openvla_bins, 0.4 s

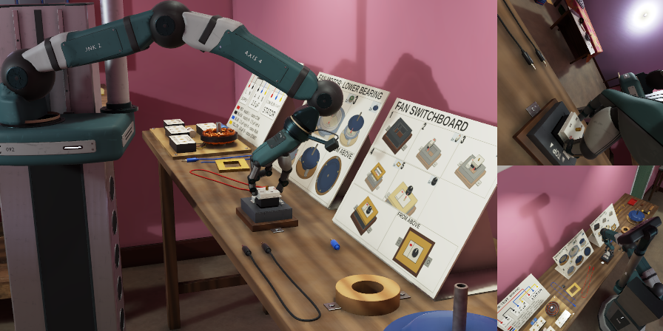R 40 51 1527, -7 83 55, -96 9 -26, 26, tips 15 18 124, 15 73 125, 7 45 63. Base. Camera 509, -3 -97 -25

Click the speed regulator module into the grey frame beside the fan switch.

128 131 129 128 128 128 28 128 128 128 128 128 128 128 128 128 128 128 128
